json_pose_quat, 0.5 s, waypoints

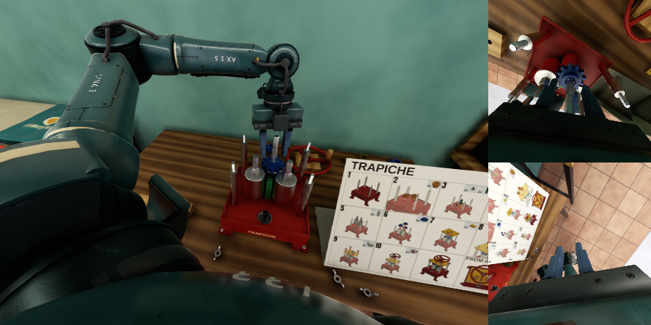R 335 -342 345, 23 -8 -97, -34 -94 0, 24. L 420 242 244, -11 -13 -99, 73 -69 1, 46. Base. Head 42 42. Camera 92 55 542, 55 49 -67, 66 -75 0
{"right": {"position": [0.335, -0.342, 0.345], "rotation": [0.020, 0.977, -0.173, 0.122], "gripper": 0.024}, "left": {"position": [0.420, 0.242, 0.244], "rotation": [0.036, 0.915, 0.394, -0.074], "gripper": 0.046}, "base": [0.000, 0.000, 0.000], "head": [0.726, 0.739]}

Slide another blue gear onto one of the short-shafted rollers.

{"left": {"position": [0.452, 0.262, 0.265], "rotation": [0.041, 0.930, 0.363, -0.024], "gripper": 0.056}}
